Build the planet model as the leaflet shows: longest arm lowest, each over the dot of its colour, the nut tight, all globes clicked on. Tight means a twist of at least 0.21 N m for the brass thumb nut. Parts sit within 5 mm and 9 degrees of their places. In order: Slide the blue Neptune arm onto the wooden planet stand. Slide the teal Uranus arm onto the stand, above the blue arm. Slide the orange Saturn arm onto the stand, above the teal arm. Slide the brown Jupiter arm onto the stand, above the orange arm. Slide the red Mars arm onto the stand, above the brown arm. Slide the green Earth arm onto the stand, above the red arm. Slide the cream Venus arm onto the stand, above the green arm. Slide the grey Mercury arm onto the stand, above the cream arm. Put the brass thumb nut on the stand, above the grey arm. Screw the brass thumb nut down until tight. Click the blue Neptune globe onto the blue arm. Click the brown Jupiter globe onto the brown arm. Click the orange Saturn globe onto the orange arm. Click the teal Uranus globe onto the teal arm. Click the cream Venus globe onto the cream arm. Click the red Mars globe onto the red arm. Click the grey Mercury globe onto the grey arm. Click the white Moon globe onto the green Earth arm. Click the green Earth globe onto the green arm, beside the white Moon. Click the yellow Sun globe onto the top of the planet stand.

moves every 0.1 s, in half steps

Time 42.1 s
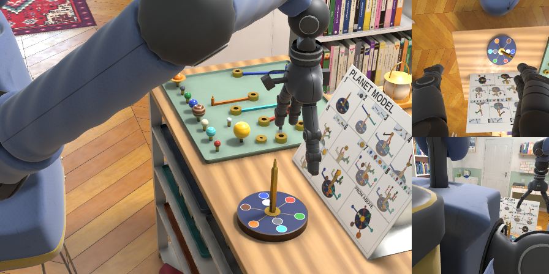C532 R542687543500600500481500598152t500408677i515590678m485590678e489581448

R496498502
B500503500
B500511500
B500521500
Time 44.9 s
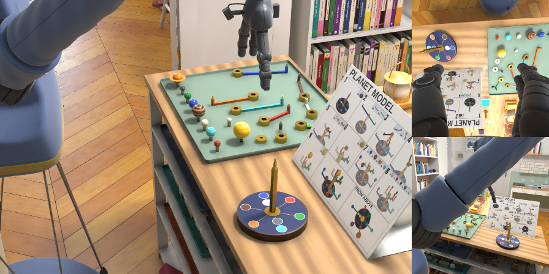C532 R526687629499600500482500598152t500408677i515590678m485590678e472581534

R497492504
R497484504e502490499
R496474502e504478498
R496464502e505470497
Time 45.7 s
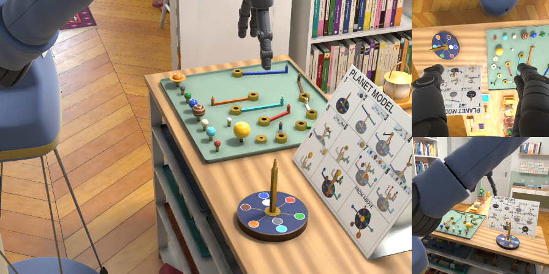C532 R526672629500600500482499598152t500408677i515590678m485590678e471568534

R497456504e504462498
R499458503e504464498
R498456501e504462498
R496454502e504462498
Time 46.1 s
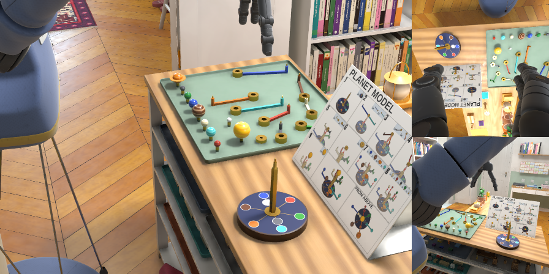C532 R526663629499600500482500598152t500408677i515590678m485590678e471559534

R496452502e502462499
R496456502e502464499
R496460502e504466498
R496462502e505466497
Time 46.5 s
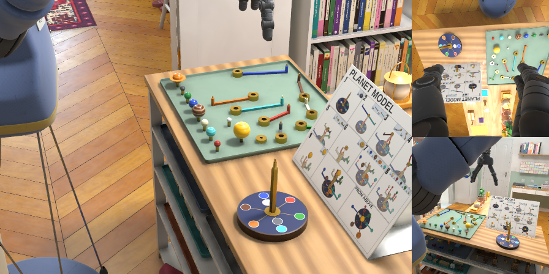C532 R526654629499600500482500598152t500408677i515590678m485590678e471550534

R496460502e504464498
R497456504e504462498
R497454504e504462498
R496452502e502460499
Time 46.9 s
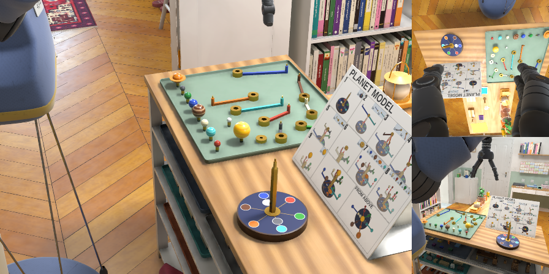C532 R526645629499600500482500598152t500408677i515590678m485590678e472541534

R496456502e501462497
R496456502e504464498
R498458501e504464498
R498460501e504464498
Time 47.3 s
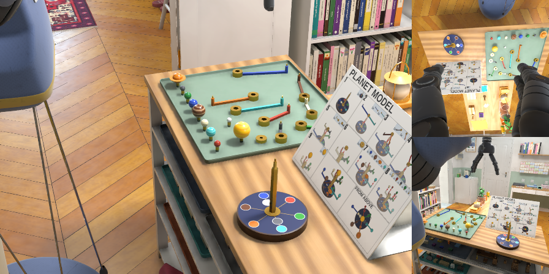C532 R526637629499600500482500598152t500408677i515590678m485590678e471532534

R497466504e507468496
R497476504e507476496
R496488502
hold
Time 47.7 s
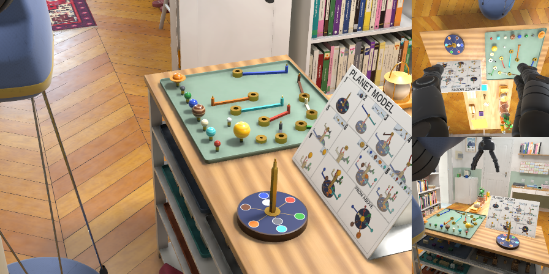C532 R526633629499600500482500598152t500408677i515590678m485590678e472527534

hold
hold
hold
R497508517t500501500i500499500m500499500
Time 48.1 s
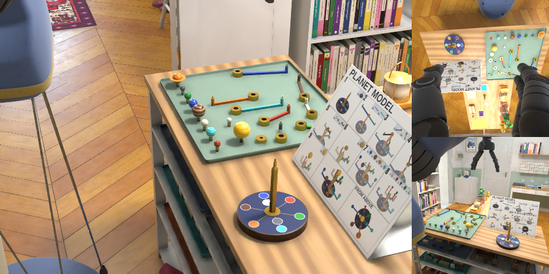C532 R526633629500600500482499598152t500408677i515590678m485590678e472527534

R497522535500496500500t500510500i500490500m500490500
R496540555500488500500t500512500i500488500m500488500
R495554572500480500500t500511499i500489499m500489499e545514551
R495562580499466498500t500508499i500490499m500490499e546514562
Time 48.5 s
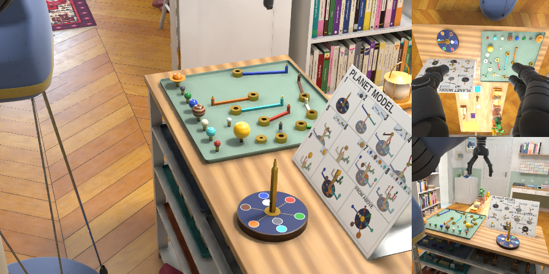C532 R526643641499600500470500596133t500421677i515577678m485577678e479529543

R494562583499456498500t500507500i500489500m500489500e548518566
R494564583502450499500t500506500i500488500m500488500e547522568
R496564582502448499500t500506500i500488500m500488500e546522571
R495566580502448499500t500507500i500488500m500488500e543526575
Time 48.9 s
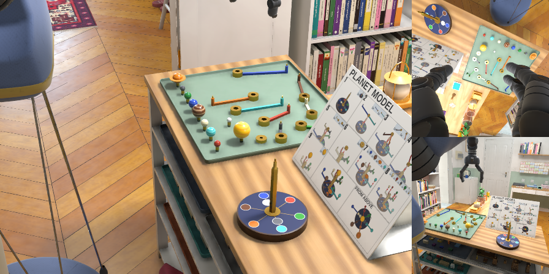C532 R525658659499600499438500578111t500429677i515563678m485563678e489532560

R494566583502448499500t500508500i500488500m500488500e542528577
R495566585502446499500t500508500i500488500m500488500e540530581
R495566585502446499500t500509500i500488500m500488500e536530583
R495566585502448499500t500509500i500488500m500488500e532532584
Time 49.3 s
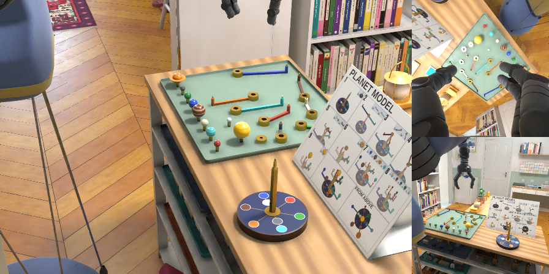C532 R524673677499600499412500548087t500439677i515548678m485548678e497537579

R497564584502448499500t500510500i500488500m500488500e529534586
R496566582502446499500t500510500i500488500m500488500e527536587
R496566582502448499500t500510500i500488500m500488500e523538589
R495566585501448497500t500512500i500495500m500495500e520538591
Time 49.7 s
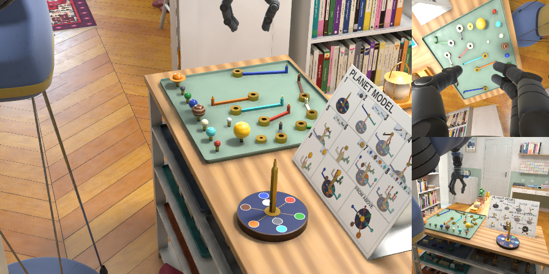C532 R524688695499600499401499511061t500451677i515535678m485535678e502544600

R494566583503448496500t500512500i500495500m500495500e515540590
R496564582502448499500t500512500i500498500m500498500e511540590
R497566581502446499500t500502500i500497500m500497500e506544595
R497566584502446499500t500509498i500491498m500491498e503546597
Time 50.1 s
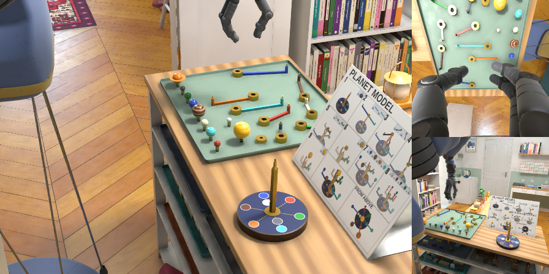C532 R523703712499600499404499471047t500462677i515531678m485531678e503552621

R497566584501448497500t500502500i500499500m500499500e510564584
R497564584501448497500t500509498i500495499m500495499e516580570
R497566581502448499500t500501501i500504501m500504501e518592565
R496566582502448499500e515594562
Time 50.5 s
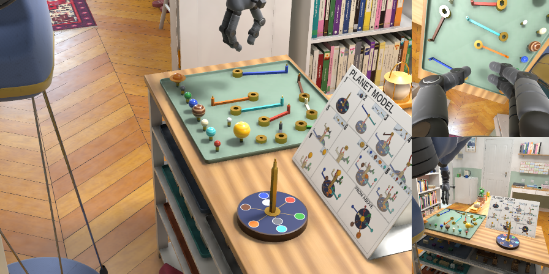C532 R523718730499600499422499437038t500468676i515528678m485528678e505567638

R496566582502448499500e514604560
R495568585501448497500e512618556
R496568582501452497500e507622555
R496564578501462497500e496612560
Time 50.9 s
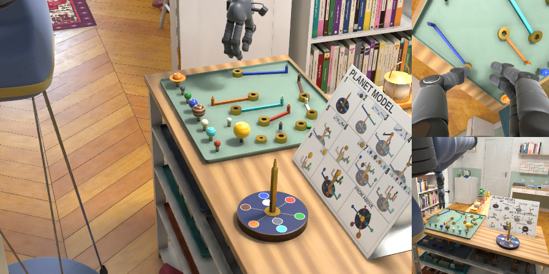C532 R522733748499600500450499413042t500467677i515531678m485531678e507590651

R496558573501472497500e489604559
R497546557501486497500e485574547
R496532538501494497500e484546539
R498512519
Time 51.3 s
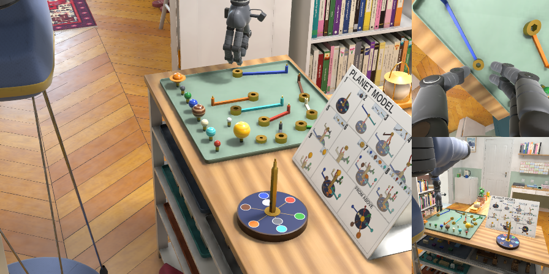C532 R521742759499600499460499409042t500467677i515531678m485531678e504606662

hold
hold
hold
hold
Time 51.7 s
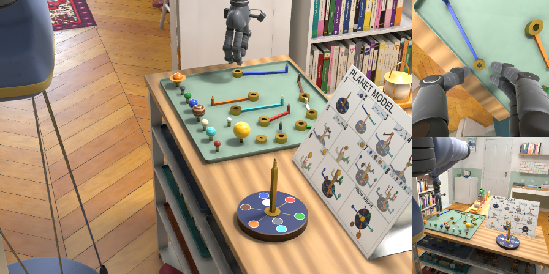C532 R521742759500600500459500409042t500467677i515531678m485531678e504606663

hold
R498496501
hold
R496496500
R497496499
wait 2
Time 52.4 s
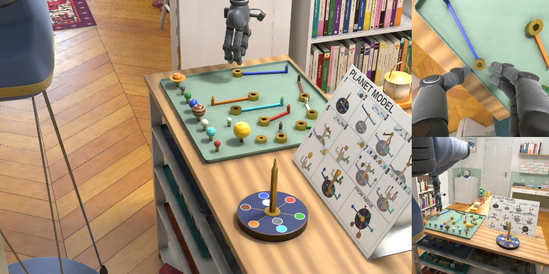C532 R521742760500600500459500409042t500467677i515531678m485531678e504606663

R496510500
R496522500e503536501
R496538500500502500500e504562498
R496548500
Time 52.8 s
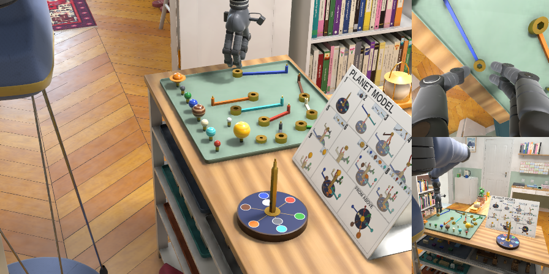C532 R521746760500600500459500409042t500467677i515531678m485531678e504612662

R496546500
R500530500
R496522500
R496514500
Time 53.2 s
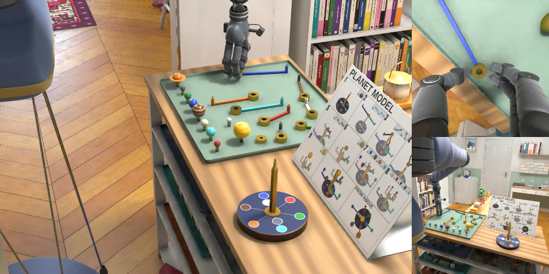C532 R521755760500600500458500409041t500468677i515531678m485531678e504619664

R498506501
hold
hold
Rt500504500i500496500m500496500
Rt500512500i500488500m500488500
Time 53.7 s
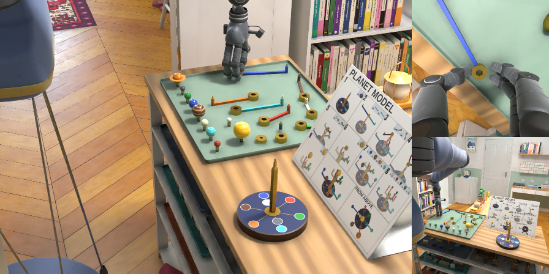C532 R521756760500600500458500409040t500468677i515530678m485531678e504620664

Ri500488500
Rt500501500i500499500m500499500
Rt500507496i500497497m500496497
Rt500516492i500490495m500488495
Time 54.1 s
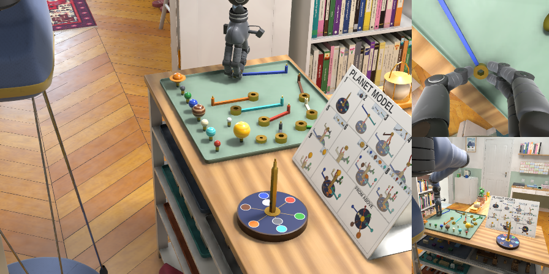C532 R521756760500600500459500409027t500475676i515523678m485525678e504620664

Rt500523489i500483493m500482493
R497492499t500521491
R497484499t500522491i500484495m500480493
R499472498
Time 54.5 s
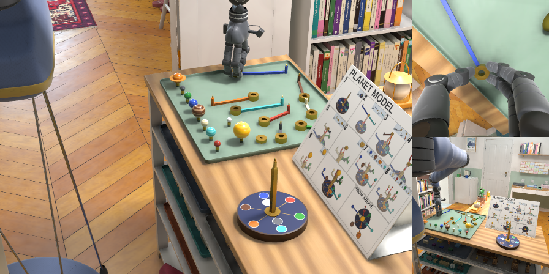C532 R521755760500600500459500409022t500478675i515520676m485524677e504619664

R499466498
R497468499
R496474500
R498484501
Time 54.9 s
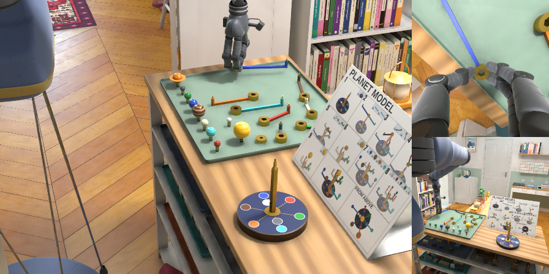C532 R520749760500600500459500409021t500478675i515520677m485524677e504615662

hold
hold
R499478494
R500460482500504500500
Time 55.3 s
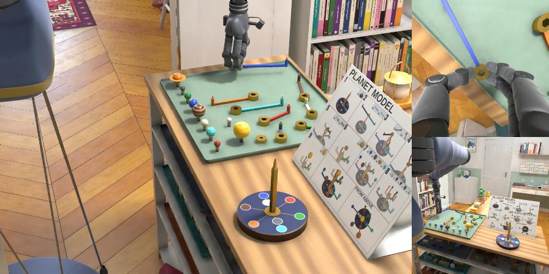C532 R521747760500600500459500409021t500478675i515520677m485524677e505614662

R501452453500514500500
R501456424500524500500
R504462409500540500500
R503470410500552500500
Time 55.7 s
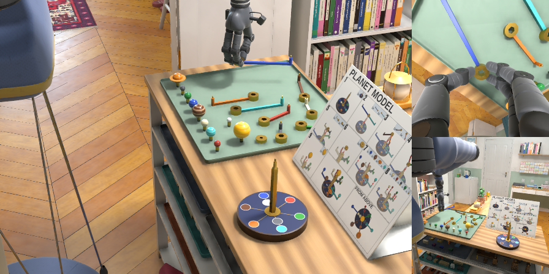C532 R522738746500600500442500418021t500478675i515520677m485524677e512608646

R502480417498558501500
R502482421498560501500e525508423
R502484426498560501500e520508428
R503484425498560501500e514488438
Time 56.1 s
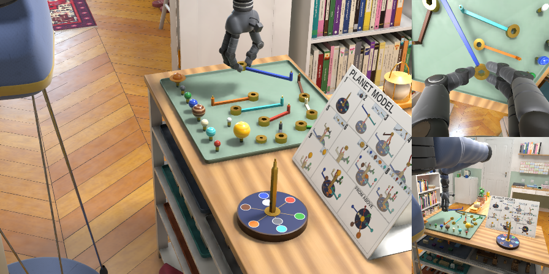C532 R523734728500600500413500451021t500478675i515520677m485524677e518608627

R500486427498560501500e511478437
R502480428498560501500e510484435
R501484424496560502500e510498430
R503484425498560501500e506478435
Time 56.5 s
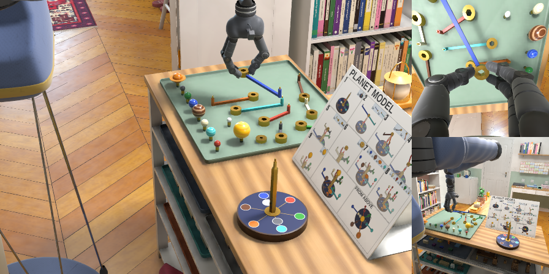C532 R524732711500600499400500494021t500478675i515520677m485524677e521605612

R504484427498560501500e504476436
R502482428499558503500e504496427
R500484427499558503500e503508420
R502484423498560501500e501502420
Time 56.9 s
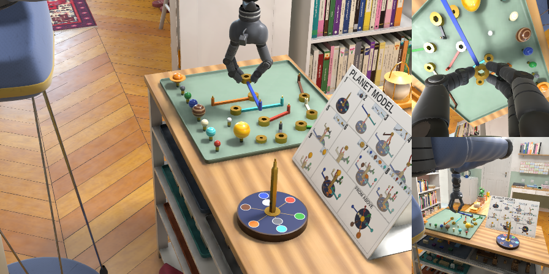C532 R525729697498600500406499533021t500478675i515520677m485524677e522602595

R502484426498560501500e495476436
R502482428499558503500e493472435
R502482428499558503500e492490424
R502484426499560503500
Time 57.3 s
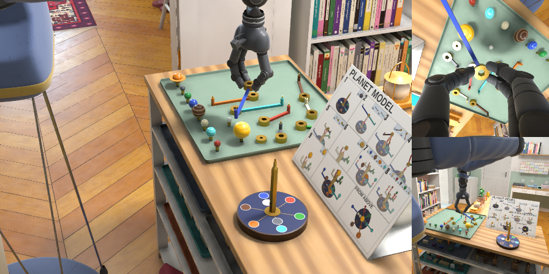C532 R526725678497600501434498575021t500478675i515520677m485524677e520598578

R502484426498560501500
R503482425498560501500
R502484426500558500500
R502484426501558502500e478498419
